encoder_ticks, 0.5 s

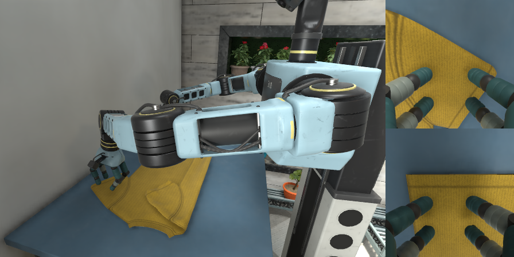R joints 64 58 -77 101 -108 82 49, 486 -277 36, 7 -1 -100, -99 12 -7, 34, tips 18 -25 131, 19 25 131, -19 25 131, -19 -25 131. L joints 82 11 -96 60 -101 71 45, 600 46 41, 19 -2 -98, 97 -12 19, 36, tips 18 26 131, 19 -26 131, -19 -26 131, -19 26 131. Torso joints 655. Base. Camera 247 578 459, 13 -92 -36, -99 -15 2
2781,2713,1177,3200,822,2977,2608,34,18,-25,131,19,25,131,-19,25,131,-19,-25,131,2976,2176,953,2735,896,2855,2557,36,18,26,131,19,-26,131,-19,-26,131,-19,26,131,655,0,0,2048

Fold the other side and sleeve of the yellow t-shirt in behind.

2781,2721,1178,3213,821,2977,2613,34,18,-25,131,19,25,131,-19,25,131,-19,-25,131,2979,2184,952,2754,893,2857,2568,36,18,26,131,19,-27,131,-19,-26,132,-19,26,131,655,42,0,2048
